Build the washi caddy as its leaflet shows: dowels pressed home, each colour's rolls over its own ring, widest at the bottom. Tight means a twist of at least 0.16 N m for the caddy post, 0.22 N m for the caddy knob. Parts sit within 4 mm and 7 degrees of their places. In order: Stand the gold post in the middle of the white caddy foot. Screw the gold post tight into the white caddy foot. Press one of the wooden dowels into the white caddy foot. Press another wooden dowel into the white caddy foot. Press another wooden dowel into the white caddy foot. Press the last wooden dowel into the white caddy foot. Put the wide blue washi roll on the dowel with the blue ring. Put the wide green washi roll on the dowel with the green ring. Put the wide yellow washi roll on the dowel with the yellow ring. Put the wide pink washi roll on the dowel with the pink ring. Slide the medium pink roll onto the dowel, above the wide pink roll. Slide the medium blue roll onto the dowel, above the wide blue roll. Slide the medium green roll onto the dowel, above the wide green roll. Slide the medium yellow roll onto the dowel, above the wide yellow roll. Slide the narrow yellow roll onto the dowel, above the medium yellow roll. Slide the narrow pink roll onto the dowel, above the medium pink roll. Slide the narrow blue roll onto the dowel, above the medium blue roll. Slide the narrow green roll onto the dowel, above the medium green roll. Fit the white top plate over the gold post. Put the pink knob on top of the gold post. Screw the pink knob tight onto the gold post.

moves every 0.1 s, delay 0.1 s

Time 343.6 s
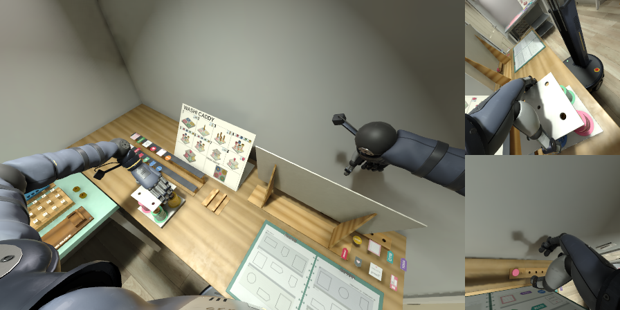C550 R602620336500600500588500547054t515512624i524581626m506580626r490540566l479539560e632563262 L422669339500600500416500555096t516522617i521380615m504385621r488383616l472391599e386578293 E512550

Lr500507503
L500500500
L499507500
L498515499501501499500
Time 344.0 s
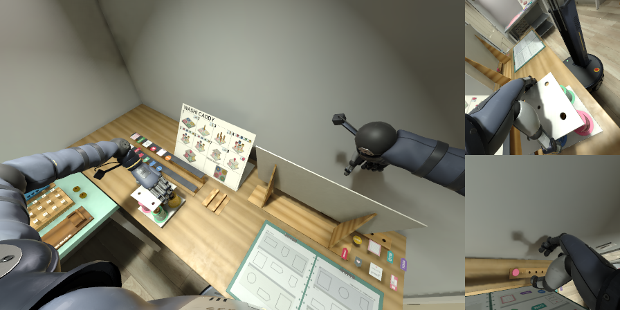C550 R602620336500600500588500547054t515512624i524581626m506580626r490540566l479539560e632563262 L422670339500600500416500555096t516522617i521380615m504385621r487383616l472391599e386579294 E512550

L498516498
L498513499500501499500
L500510500
L500508499
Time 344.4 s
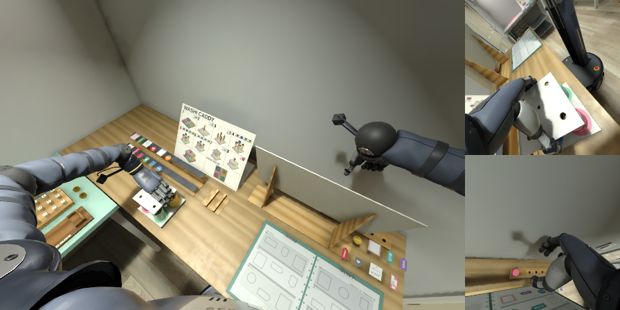C550 R602620336500600500588500547054t515512624i524581626m506580626r490540566l479539560e632563262 L422675339501600500417501556096t517522617i521380615m504385621r487383616l472391599e388582294 E512550

L500507499t496497501i501505503r501506503
L501506500
L500506500
L499506500i500504502m500505501
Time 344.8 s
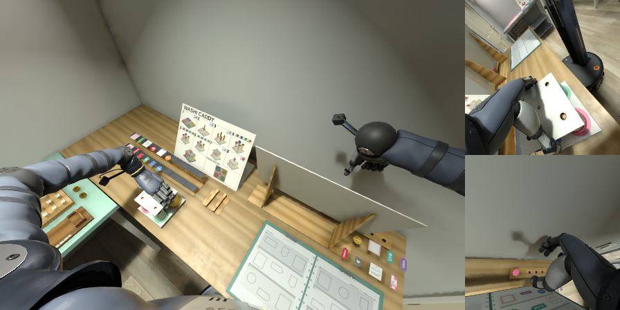C550 R602620336500600500588500547054t515512624i524581626m506580626r490540566l479539560e632563262 L422679339501600500417501556096t516523617i521380616m504385621r488383616l472391599e390584295 E512550

L500505500t497499501i500502501m500502501r500503501
Lt500501500i500499500m500499500r500499500
Lt500501499i500498499m500498499r500498498l500498498
Lt502502498i500497497m500497497r500497498l500497497
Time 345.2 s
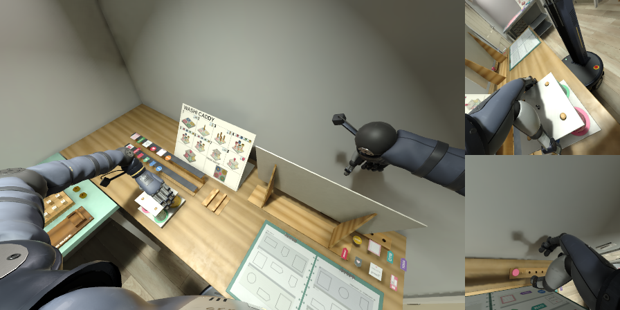C550 R602620336500600500588500547054t515512624i524581626m506580626r490540566l479539560e632563262 L422680339501600501417501556096t516525617i521379615m504383621r488381616l472390599e391585295 E512550

Lt505504497i500496496m500496496r500497497l500495496
Lt500509493i500492492m500489490r500490492l499488489
Lt496508492i500493494r500493494
Lt496504496i500498499m500493495r500494495
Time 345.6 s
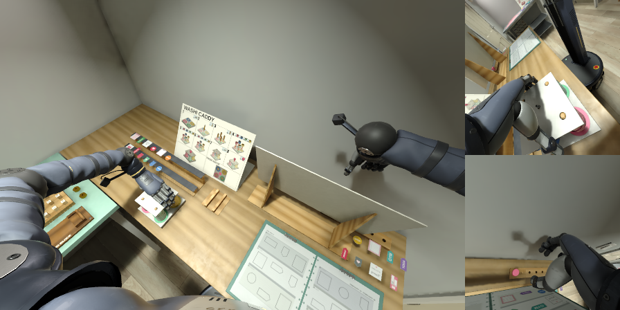C550 R602620336500600500588500547054t515512624i524581626m506580626r490540566l479539560e632563262 L422680339501600500417501556096t518531612i521373609m504376614r488375610l471382591e391585295 E512550

Lt498501499m500498499r500499498l499497497
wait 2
Li500501500
Lt500500499
hold
L500499500
R501506499499500501500 L500490500
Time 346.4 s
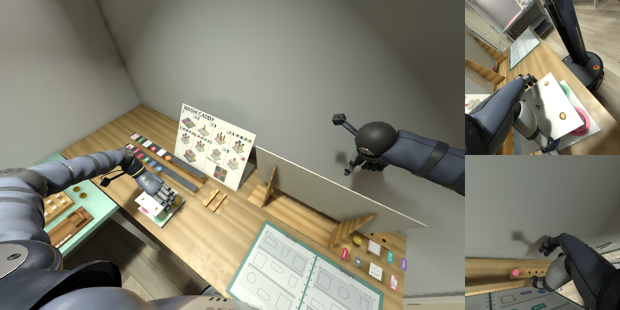C550 R602620336500600500588500547054t515512624i524581626m506580626r490540566l479539560e632563262 L422680339501600500417501556096t515534609i521373610m504372611r488372607l470377586e391585295 E512550

R501513498497501502500 L500477500500500501500
R502519497496502502500 L500466499
R503522497496502502500 L500460500e485476494
R503521497496501503500 L500462500
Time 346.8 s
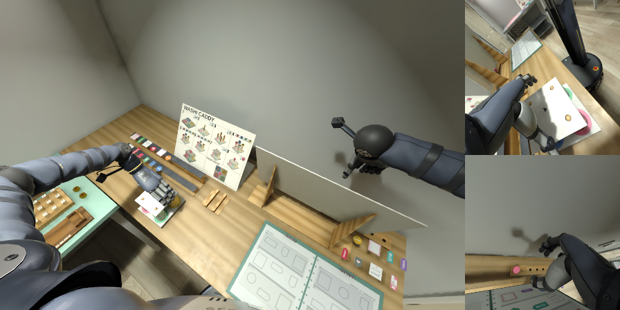C550 R602625335498600497589503545054t515512624i524581626m506580626r490540566l479539560e631565262 L422671339500600501417500556096t515534608i521373610m504372611r488372607l470377586e387580293 E512550

R502517498496501503500 L500469500
R501510499 L500482500
R500503500 L500494500
hold
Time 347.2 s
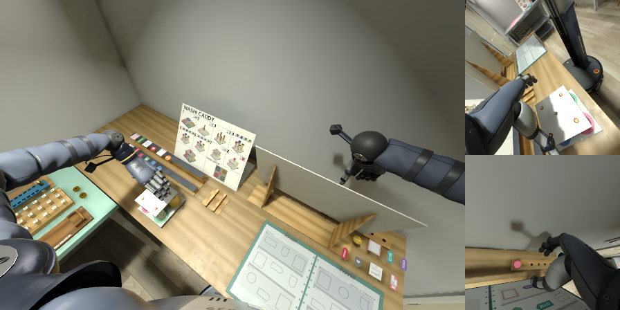C550 R603632334494599491590509543054t515512624i524581626m506580626r490540566l479539560e630568263 L422658339500600501417500556096t515534608i521373610m504372611r488372607l470377586e382573291 E512550

R500500500
hold
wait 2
R501500500
hold
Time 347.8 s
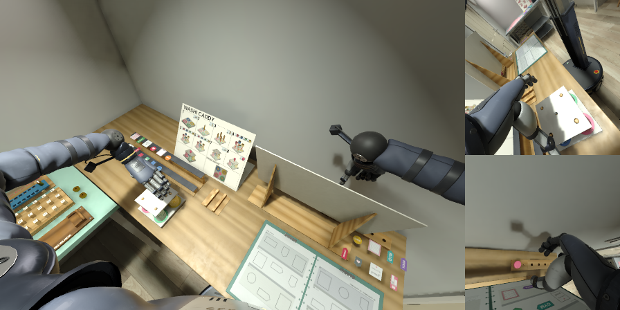C550 R603632334494599492590509543054t515512624i524581626m506580626r490540566l479539560e631568263 L422658339500600500417500556096t515534608i521373610m504372611r488372607l470377586e382573291 E512550

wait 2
R501500499 L500500500500500501500
R501500498 B500500501
R501500498 L499500499500500500500 B500500502
R501499499500501500500 L498500498 B500500504
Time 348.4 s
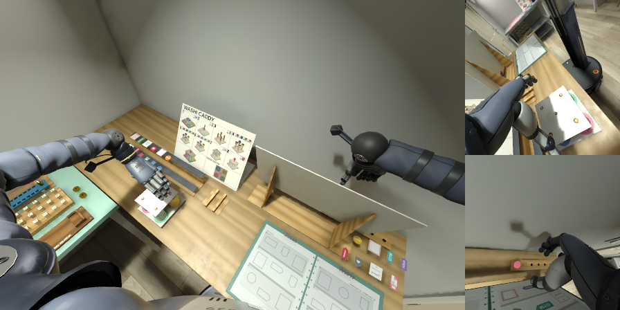C550 R604632334494599492590509543054t515512624i524581626m506580626r490540566l479539560e631568262 L422658339500600500417500556096t515534608i521373610m504372611r488372607l470377586e382573291 E512550

R501499499 L497499498 B500500505
R502500498 L497500498500499500500 B500500506
R503500497500501500500 L498500498 B500500507
R505500496 L498500498 B500500509
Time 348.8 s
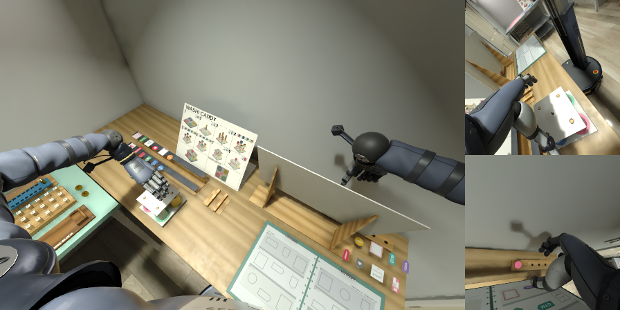C550 R604632333494599492590509543054t515512624i524581626m506580626r490540566l479539560e631568262 L421658338500600500417500556096t515534608i521373610m504372611r488372607l470377586e382572290 E512550

R506500495500501500500 L498500498 B500500510
R506500494500502500500 L498500499500499500500 B500500510
R506500493 L498500499 B500500511
R508500492500502500500 B500500512
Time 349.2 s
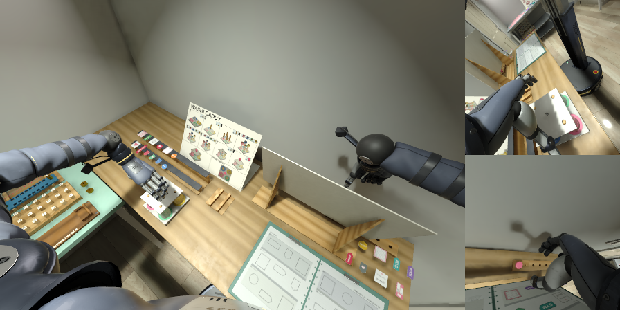C550 R607632331494599492591509540054t515512624i524581626m506580626r490540566l479539560e633567259 L420658338500600500416500555096t515534608i521373610m504372611r488372607l470377586e381572289 E512550

R509500491500502500500 L498500498 B500500513
R509500491500502500500 B500500514
R510499490500503500500e505495490 L498499499 B500500515
R510499489500503500500e505494490 L498499499500499500500 B500500515
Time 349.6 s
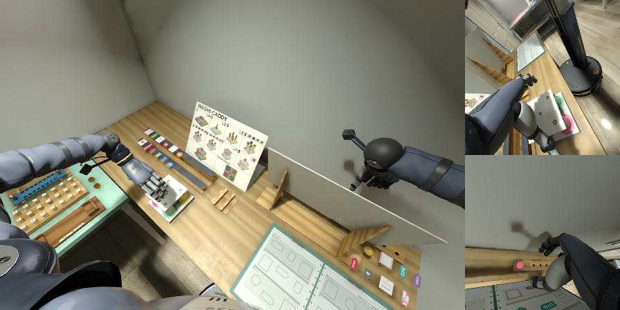C550 R610632327494599492592509538054t515512624i524581626m506580626r490540566l479539560e634567255 L419658337500600500416500555096t515534608i521373610m504372611r488372607l470377586e381572289 E512550

R511500488500503500500 L498500498 B500500516
R511501487500503500500 B500500517
R512500487500503500500 L498500499 B500500519
R512500487499503500500 L498500499 B500500519
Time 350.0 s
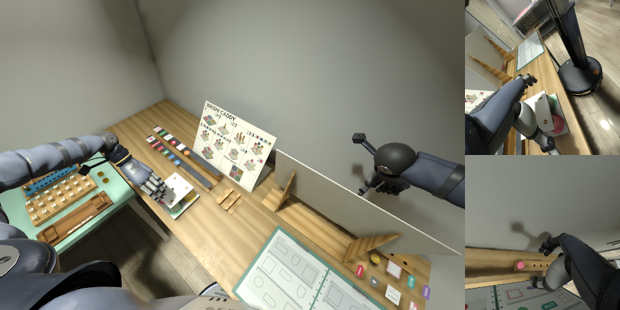C550 R615632322493600493594509534054t515512624i524581626m506580626r490540566l479539560e637565250 L418658337500600500416500554096t515534608i521373610m504372611r488372607l470377586e380572288 E512550

R512500486499504500500 L498500499 B500500520
R513500484500504500500 L499500499500499500500 B500500520
R513500483500504500500 L499500499 B500500521
R514499482500504500500 B500500521
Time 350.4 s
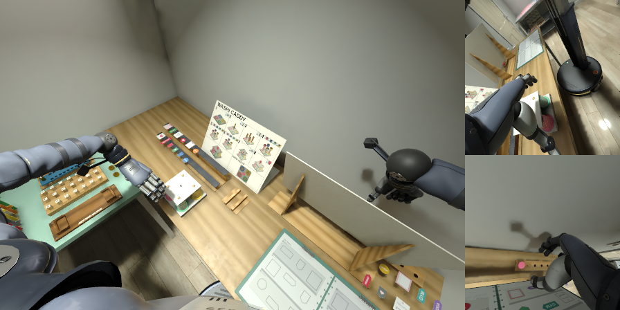C550 R621632315493599493596509528054t515512624i524581626m506580626r490540566l479539560e639564243 L418658336500600500415500553096t515534608i521373610m504372611r488372607l470377586e379571287 E512550

R514500482500504500500 L499499499 B500500522
R514500482500504500500 L499500499 B500500523
R513500481500504500500 L498500499 B500500523
R513500480500505500500 B500500523
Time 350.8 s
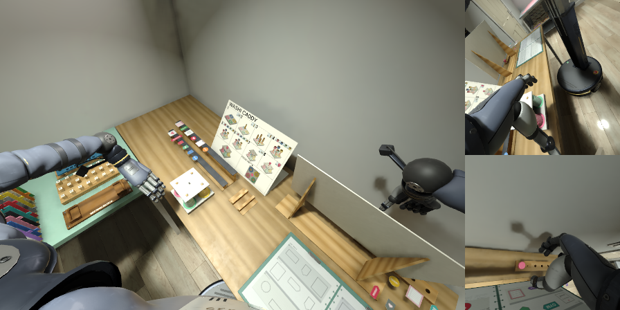C550 R627632308493599493597509522054t515512624i524581626m506580626r490540566l479539560e640562235 L417658336500600500415500553096t515534608i521373610m504372611r488372607l470377586e379571287 E512550

R514500479500505500500 B500500524
R513499479500504500500 L500500499 B500500524
R513500478500504500500 L499500499 B500500524
R513500478500505500500 B500500525
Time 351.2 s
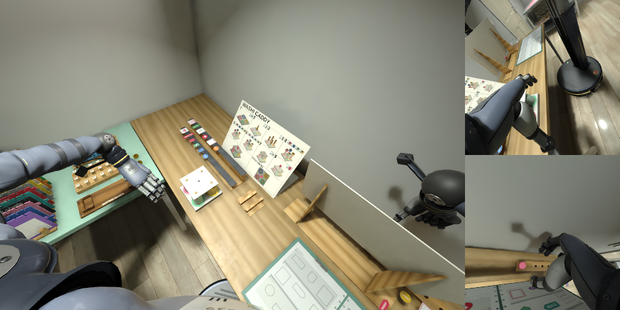C550 R633632299492600494598509516054t515512624i524581626m506580626r490540566l479539560e642560226 L417658336500600500415500553096t515534608i521373610m504372611r488372607l470377586e379571287 E512550

R513500477500505500500 L499500499500499500500 B500500525
R513500477499505500500 B500500525
R512500476499505500500 B500500525
R511500476500505500500 B500500525
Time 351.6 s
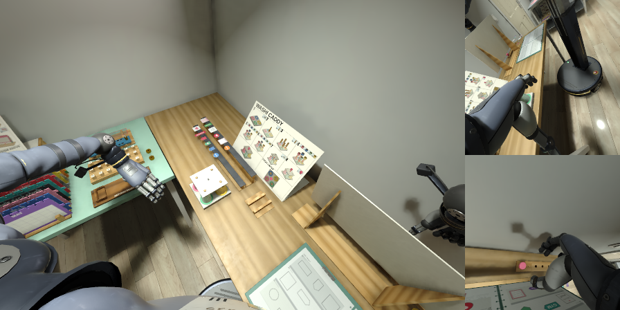C550 R638632290492599494599509508054t515512624i524581626m506580626r490540566l479539560e642557217 L416658335500600500415500552096t515534608i521373610m504372611r488372607l470377586e379571287 E512550

R511500476500505500500 B500500524
R511500475500505500500 B500500524
R511500475500505500500 B500500525
R510500475500505500500 B500500525
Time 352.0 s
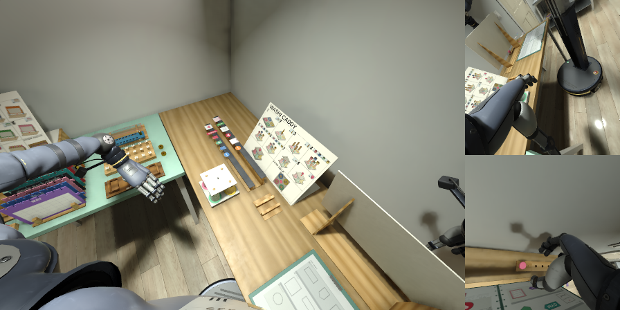C550 R644632277491599495600509500054t515512624i524581626m506580626r490540566l479539560e640552206 L416658335500600500415500552096t515534608i521373610m504372611r488372607l470377586e378571286 E512550

R509500476500505500500 B500500524
R509500475500505500500 B500500524
R508500475500505500500 L501500501 B500500524
R508499475500505500500e492495480 B500500523
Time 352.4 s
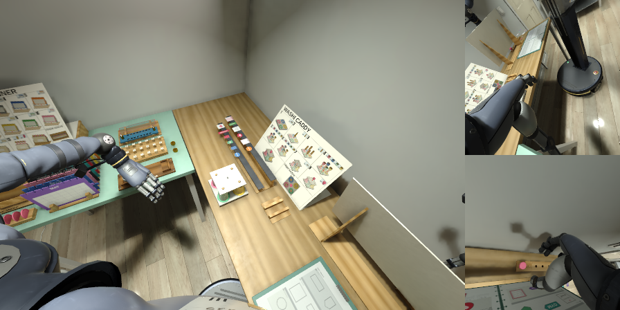C550 R647632268491600496599509493054t515512624i524581626m506580626r490540566l479539560e638549199 L416658335500600500415500552096t515534608i521373610m504372611r488372607l470377586e379571287 E512550

R507499476500504500500 L501499501500501500500 B500500523
R506500476500504500500 L501499500 B500500523
R506500476499505500500 B500500522
R506500476499505500500 L501500501 B500500521
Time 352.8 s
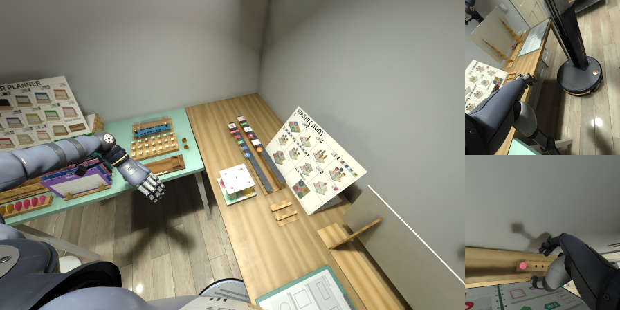C550 R651631257491600497599509486054t515512624i524581626m506580626r490540566l479539560e634545190 L417657336500600500415500553096t515534608i521373610m504372611r488372607l470377586e379571287 E512550

R505500477500504500500 B500500520
R505500477500504500500 L501500501 B500500520
R504500478500504500500 L501500500 B500500519
R504500479500504500500e491495485 L501500500 B500500519
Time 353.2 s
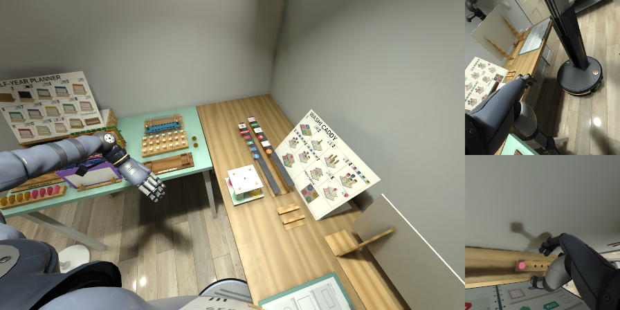C550 R653632246491600497597509479054t515512624i524581626m506580626r490540566l479539560e630540183 L417657336500600500415500553096t515534608i521373610m504372611r488372607l470377586e379571287 E512550

R503500480500504500500 L501500501 B500500518
R503500481500504500500 L501500501500501500500 B500500517
R503500480500504500500 L502500501 B500500516
R502500481500503500500 L502500501 B500500516
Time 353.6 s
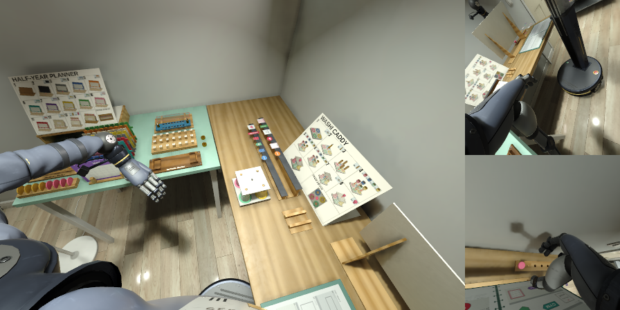C550 R654632238490600497596509474054t515512624i524581626m506580626r490540566l479539560e627540178 L418658336500600500416500554096t515534608i521373610m504372611r488372607l470377586e380572288 E512550

R501500483500503500500 L502500501 B500500515
R501500484500503500500 L502500501 B500500514
R501500484500503500500 L502500502 B500500512
R502500484500503500500 L502500502500501500500 B500500511
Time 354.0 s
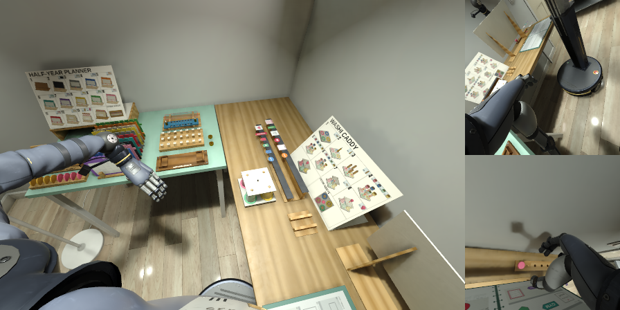C550 R655632231490600498595509469054t515512624i524581626m506580626r490540566l479539560e623537173 L419658337500600500416500554096t515534608i521373610m504372611r488372607l470377586e380572288 E512550

R501500486500503500500 L502499501 B500500511
R501499487 L501499501 B500500510
R500499489500502500500 L501500501 B500500509
R500500489500502500500 L502500501 B500500507
